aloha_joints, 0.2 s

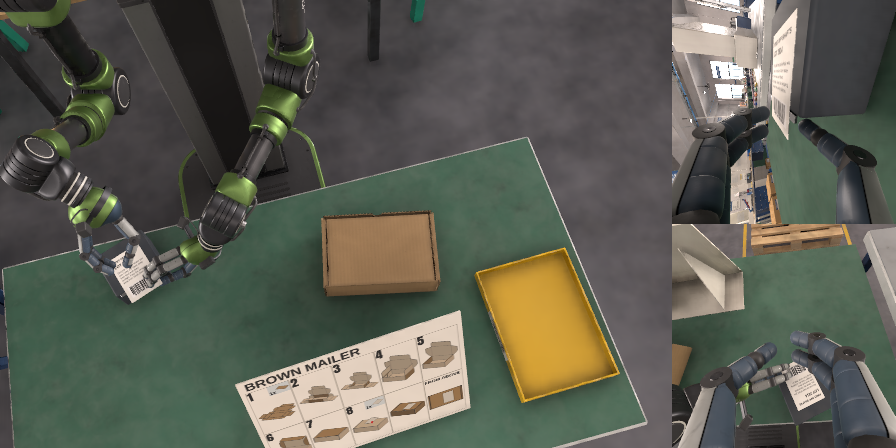R joints 16 -10 143 50 -100 84, 467 -220 1084, 64 0 -77, 0 -100 0, 15, tips 0 -16 145, 12 15 147, -12 15 147. L joints -37 2 88 21 -65 -43, 442 -202 879, 24 -92 -31, -8 30 -95, 32, tips 0 25 145, 12 -24 147, -12 -24 147. Torso joints 684. Base. Camera 941 129 2210, -36 5 -93, 25 97 -4
[-0.651, 0.031, 1.542, 0.367, -1.141, -0.745, 0.25, 0.000, 0.025, 0.145, 0.012, -0.024, 0.147, -0.012, -0.024, 0.147, 0.278, -0.167, 2.488, 0.874, -1.751, 1.461, 0.12, 0.000, -0.016, 0.145, 0.012, 0.015, 0.147, -0.012, 0.015, 0.147, 0.684, 0.000, 0.000, 0.000]

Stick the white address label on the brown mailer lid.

[-0.666, 0.053, 1.517, 0.360, -1.133, -0.731, 0.25, 0.000, 0.025, 0.146, 0.012, -0.023, 0.146, -0.012, -0.024, 0.147, 0.278, -0.167, 2.488, 0.874, -1.751, 1.461, 0.12, 0.000, -0.016, 0.145, 0.012, 0.016, 0.146, -0.012, 0.015, 0.146, 0.684, 0.000, 0.000, 0.000]
